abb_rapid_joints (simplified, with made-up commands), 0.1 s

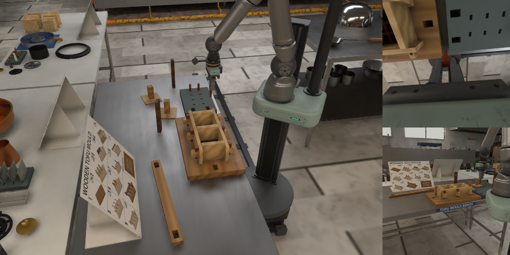R joints 69 9 0 137 -1 34 -14, 158 -307 183, -1 0 -100, -81 -58 0, 15. Torso joints 582. Base. Camera 1421 211 969, -71 -36 -61, -45 90 -1
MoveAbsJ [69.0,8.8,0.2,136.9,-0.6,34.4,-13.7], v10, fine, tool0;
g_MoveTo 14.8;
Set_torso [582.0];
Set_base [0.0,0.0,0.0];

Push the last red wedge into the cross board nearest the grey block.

MoveAbsJ [62.1,6.7,3.2,139.0,-0.6,34.5,-3.9], v400, fine, tool0;
g_MoveTo 0.0;
Set_base [-0.1,0.0,0.0];
